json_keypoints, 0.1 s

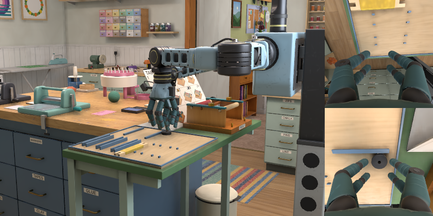R 468 107 46, 0 -1 -100, -10 -99 1, 44, tips 19 -30 131, 19 31 131, -19 30 131, -19 -29 131. L 341 399 135, -1 0 -100, -17 -99 0, 38, tips 19 28 131, 19 -26 131, -19 -27 131, -19 27 131. Base. Camera -280 1595 435, 45 -87 -18, -89 -46 0
{"right": {"points": [467.8, 107.9, 166.5, 471.1, 139.3, 46.3, 464.6, 75.3, 46.6], "thumb": [18.8, -30.0, 131.0], "index": [18.6, 30.6, 131.3], "middle": [-18.6, 29.5, 130.9], "ring": [-18.6, -29.3, 130.8]}, "left": {"points": [341.5, 399.0, 254.9, 335.9, 370.1, 135.0, 345.7, 427.3, 134.8], "thumb": [18.5, 27.8, 130.7], "index": [18.6, -26.4, 130.6], "middle": [-18.6, -26.7, 131.0], "ring": [-18.6, 27.0, 131.2]}, "base": [0.0, 0.0, 0.000]}

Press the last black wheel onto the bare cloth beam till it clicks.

{"right": {"points": [468.3, 107.5, 181.6, 471.6, 138.6, 61.3, 465.1, 74.8, 61.8], "thumb": [18.8, -30.4, 131.2], "index": [18.6, 31.0, 131.2], "middle": [-18.6, 29.9, 130.8]}, "left": {"points": [341.5, 398.9, 254.9, 335.9, 370.2, 135.0, 345.6, 427.3, 134.8], "thumb": [18.5, 27.7, 130.6], "index": [18.6, -26.7, 130.7], "middle": [-18.6, -26.5, 130.5], "ring": [-18.6, 26.6, 130.7]}, "base": [0.0, 0.1, 0.000]}
